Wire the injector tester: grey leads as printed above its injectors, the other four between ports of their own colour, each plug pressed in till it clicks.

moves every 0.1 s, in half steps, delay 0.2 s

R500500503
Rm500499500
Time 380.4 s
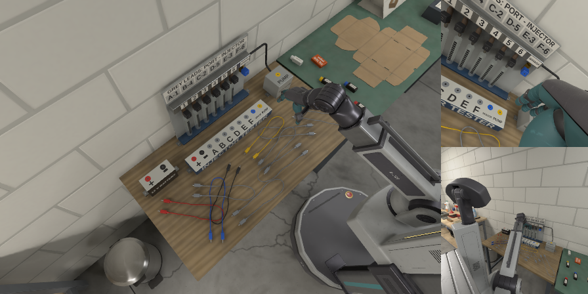C564 R564714388501600501452500588093t515490622i521603619m504605623r487605619l472601598e600676356

Ri498500500m500485501r500493502l500498501
Ri496500500m500461494r500464501l501481507
Ri495500500m501442477r501442485l504457503
Rm502448466r503439464l509440482
Rm502470470r504461461l509451468
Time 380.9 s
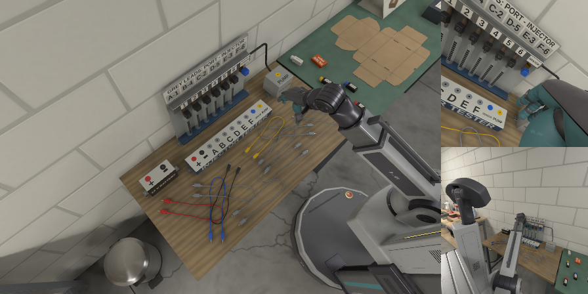C564 R564714388501600501452500588086t515490622i518603619m504578622r487584623l472591603e600676356

Ri499500500m501489483r503483472l507474470
Rm501497493l503492483
Rr500499494
R503488503t500504500i500497501l501499497
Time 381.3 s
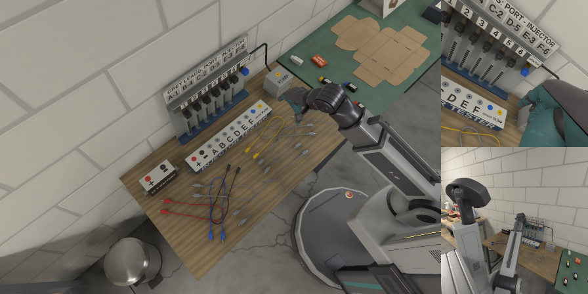C564 R564714388501600501452500588065t515490622i516603619m506537589r491533584l480534578e600676356

R503468503t500508500i500494502r500500498l501500499
R500456503t500510500i500491503
R500454503t500511500i499490503
R500466503t500511500i499489502
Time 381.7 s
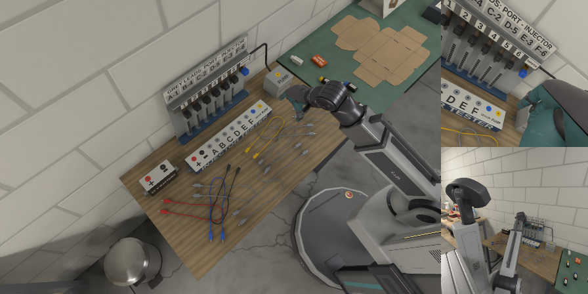C564 R564710388501600501452500588057t515496622i516599620m506536587r491532578l482532571e600673356

R503484503t500511500i500489502
Rt500510500i500489501
Rt500507500i500490501
R500500503t500506500i500490500
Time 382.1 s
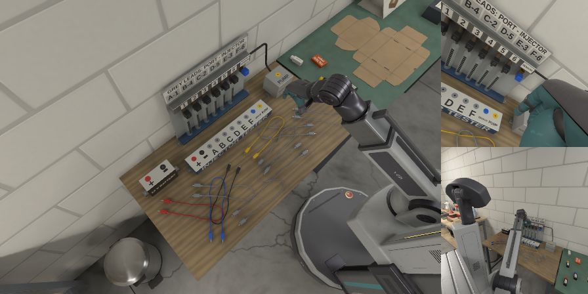C564 R564704388501600501452500588037t515509622i515586623m507536587r491532578l482532571e599667356

Rt500504500i500489500
Rt500505500i500493500
R500500506t500506500i500494500
Rt500508500
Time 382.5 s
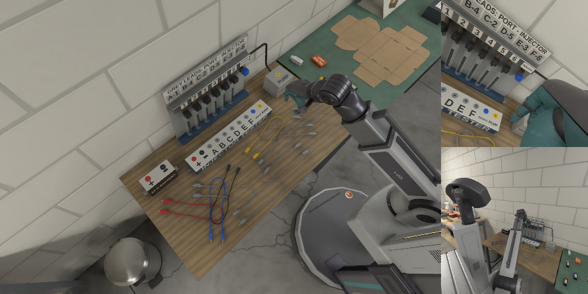C564 R564704388501600501452500588025t515516622i515575623m507536587r491532578l482532571e599667356

Rt500508500i500498500
Rt501509498i502487498m500499498r500499498l501500499
Rt500500499i499500500m499500500r500500499l501500500
R501498504t500501500i499500500
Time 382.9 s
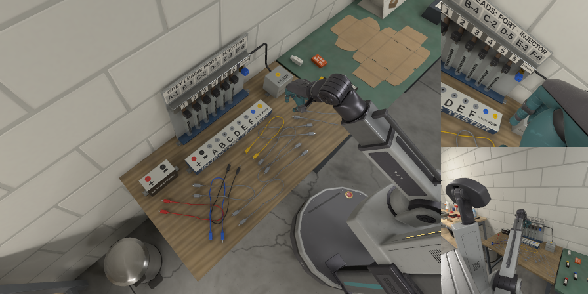C564 R564704389501600501452500588013t515525622i515569623m507536587r491532578l482532571e599667357

R501492504t499499501i499507501m500501501l500500501e500492500
R503482503e501482501
R501470501e500470497
R500460503e500460500
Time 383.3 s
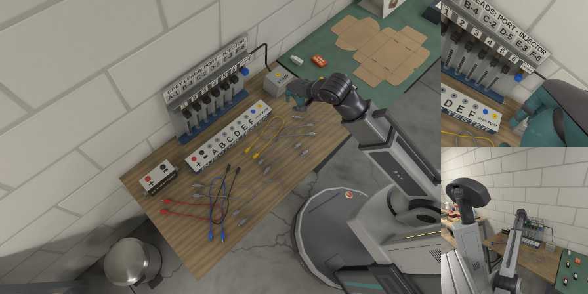C564 R564703389501600501452500588011t515526622i515568623m506537587r491532578l482532570e599667357

R500450503e499452501
R501452504e499452501
R501454504e500454500
R500454503e500454500
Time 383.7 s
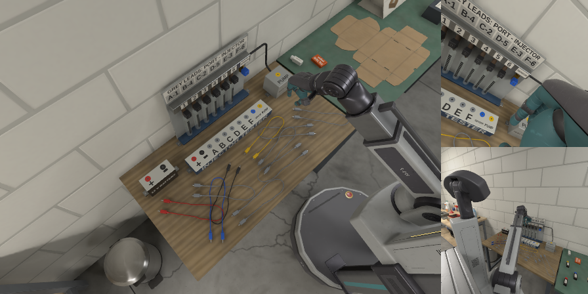C564 R564693389501600501452500588011t515526622i515569623m506537587r491532578l481532571e599658357

R501458501e500458500
R501460501e500460500
R501458504e500458500
R501456504e499456501
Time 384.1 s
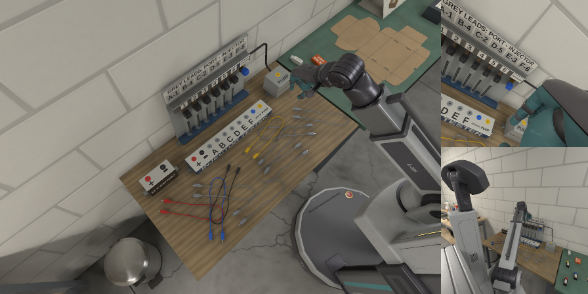C564 R564684389501600501452500588011t515526622i515569623m506537587r491532578l481532571e599649357

R501456504e500456500
R500458503e497456500
R500456503e500456500
R500460503e500458497
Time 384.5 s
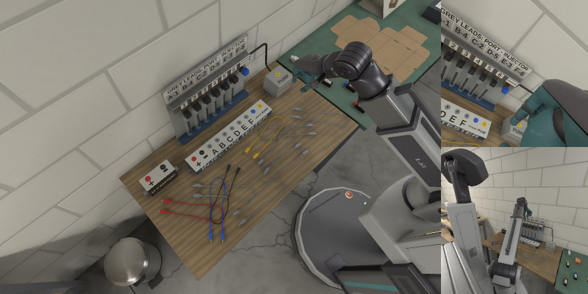C564 R564675389501600501452500588011t515526622i515569623m506537587r491532578l481532571e599639357

R501460504e500460500
R501460504e500460500
R503462503e500462500
R501468501e501466499
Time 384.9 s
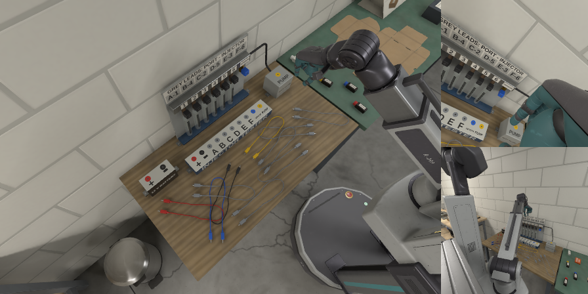C564 R564666389501600501452500588011t515526622i515569623m506537587r491532578l481532571e599631357

R500476503e500474500
hold
R501498504
hold
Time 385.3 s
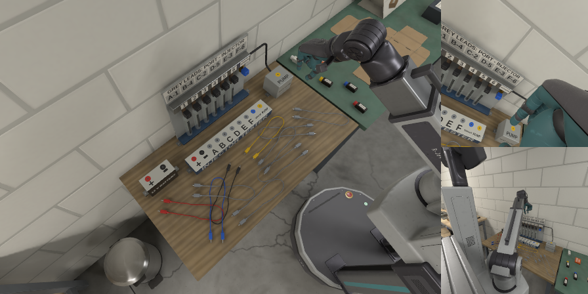C564 R564660389501600501452500587011t515526622i515569623m506537587r491532578l481532571e599624356

hold
hold
R496514504497498503500
R490534504496496504500
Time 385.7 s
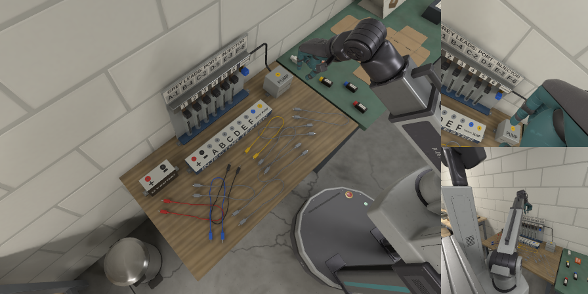C564 R564660389501600501452500588011t515526622i515569623m506537587r491532578l481532571e599623357

R486556506493494507500
R483572506492492511500
R479592507489490514500
R476606507487490516500
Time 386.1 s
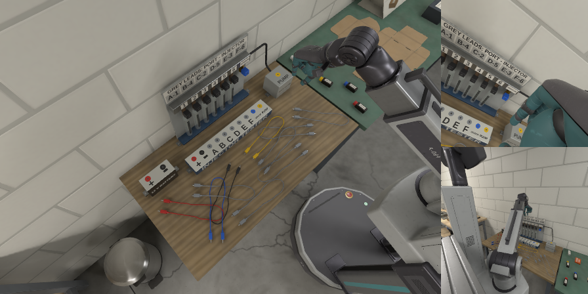C564 R561669389497600497449501586011t515526622i515569623m506537587r491532578l481532571e600629358

R473612507486488517500
R473612507486488517500
R473614507489488517500
R473614507489490517500
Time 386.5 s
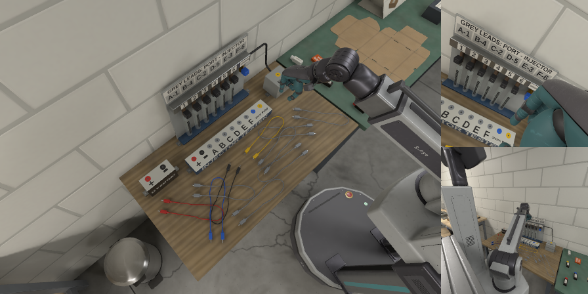C564 R555691389487598487442503581011t515526622i515569623m506537587r491532578l481532571e601648363

R475614506487490516500
R475614506487490516500
R475614508487490516500
R475616508490490516500
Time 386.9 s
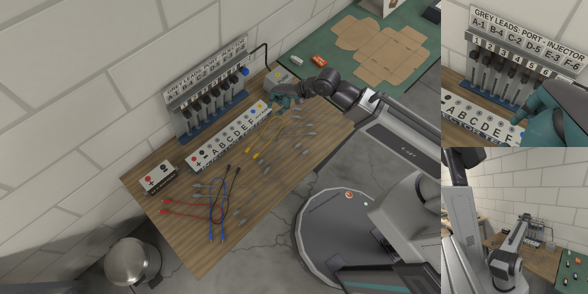C564 R550713389479595478436503576011t515526622i515569623m506537587r491532578l481532571e602669368

R473616507490490516500
R475616506489490514500
R476616507489490514500
R476616507489490514500
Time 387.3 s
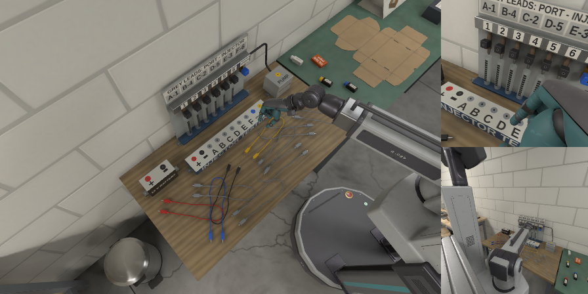C564 R544740389470589467429502570011t515526622i515569623m506537587r491532578l481532571e601691373

R479610507490492513500
R482600507492492511500
R487584504
R492568503497498503500
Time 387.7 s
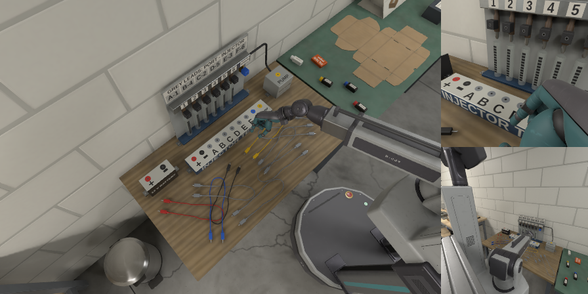C564 R538764390465583458424501565011t515526622i515569623m506537587r491532578l481532571e599714380

R494550503
R497534503
R500516503
R501504501
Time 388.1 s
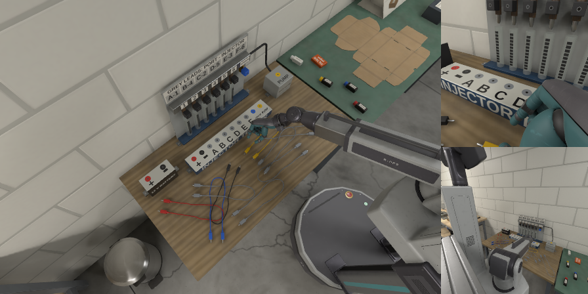C564 R536777390464582455423501564011t515526622i515569623m506537587r491532578l481532571e597728383

R501500501
hold
R500502500t500501500i500499500
R496510490
R490522479
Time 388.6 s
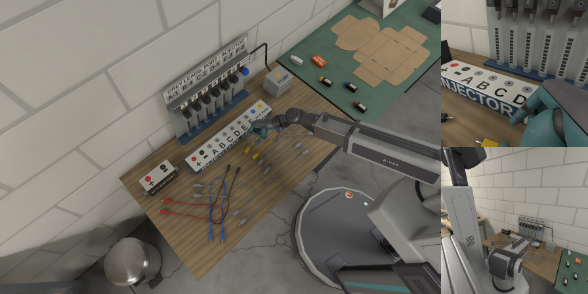C564 R536779390464582455423500564011t515526622i515569623m506537587r491532578l481532571e596730383

R487532476503500500500i500499500
R489538477
R492538483501500499500
R497534492
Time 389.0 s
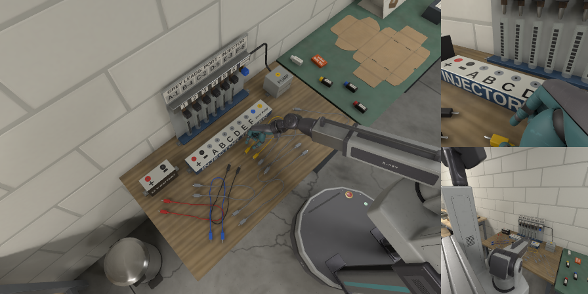C564 R534784385464582456423500564010t515527622i515568623m506537587r491532578l481532571e595734379

R500524497
R500518500
hold
hold
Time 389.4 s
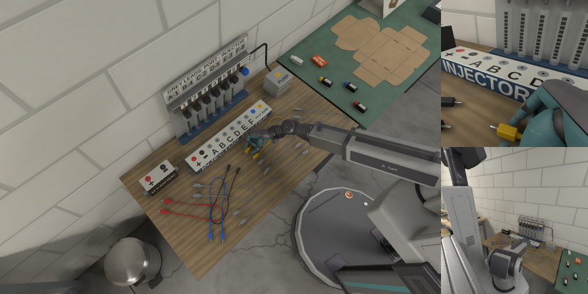C564 R533790383464583457423500564010t515527622i515568623m506537587r491532578l481532571e593740377

hold
Rt499503500i500496500
Rt499505500i500494499
hold
Rt499505500
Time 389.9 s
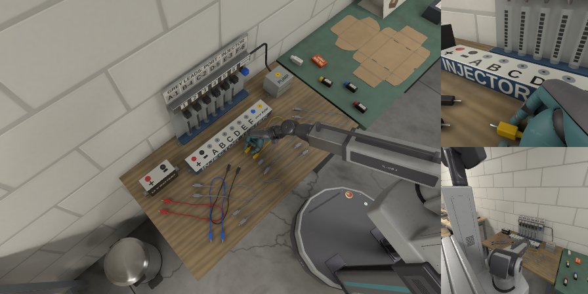C564 R533791383464583457423500564008t516528622i515566623m506537587r491532578l481532571e593740377

Rt499505500i500501500
Rt499505500
Rt499505500
Rt499505499i500502500
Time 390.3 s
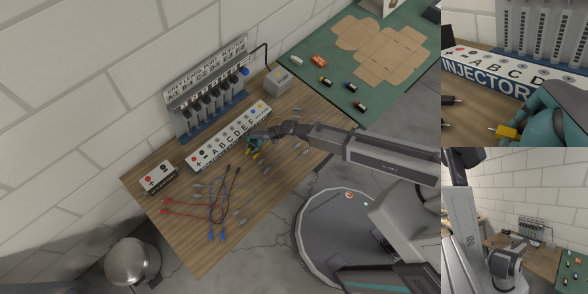C564 R533791383464583457423500564001t516534622i516562622m506537587r491532578l481532571e593740377

Rt499506499
Rt500504498i500502500
Rt500510496i501493499m500498497r500499497l501500498
Rt501515493i502484496m500498496r500499496l502499496
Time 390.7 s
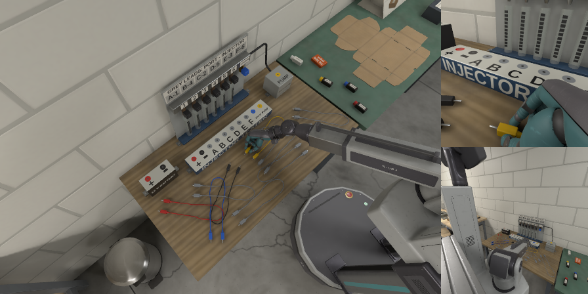C564 R533791383464583457423500564000t516537622i516565622m506537587r491532578l481532571e593740377

R501498501t500508497i501490498m500498496r500499496
R501494501t500505498i501494499m500498496r500499496l502500496
R501486501m500498496r500499496l502500496
R500478503m500498496r500499496
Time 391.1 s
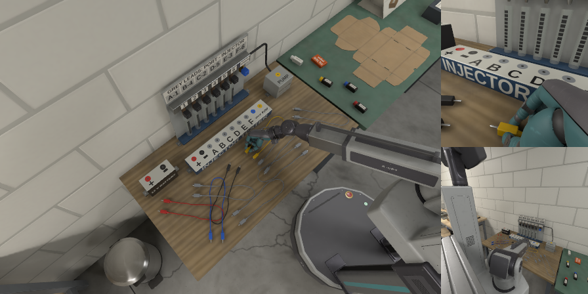C564 R533791383464583457423500564000t516540621i516564622m506535584r492531575l483531567e593740377

R497466506501500501500m500499496r500499496l501499496
R493454513504500504500m500499496r500499496l500499496
R487434521506502508500m501499496r500499496
R486414528507502513500m501499496r500499496l501500497
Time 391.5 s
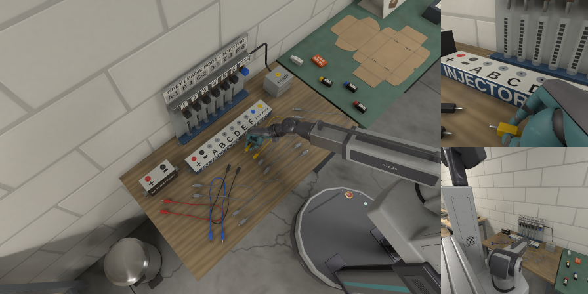C564 R533785384464583458423499564000t516539621i516564622m506534579r492529571l483530562e593737377

R490398533510502513500m500499496r500500496
R497386537510502513500t501507497i501493498m500499496r500500496
R506380537510502513500t501509497i501490498m500499496l500501499
R516378535511502511500t501511495i501488497m500500496r500500497
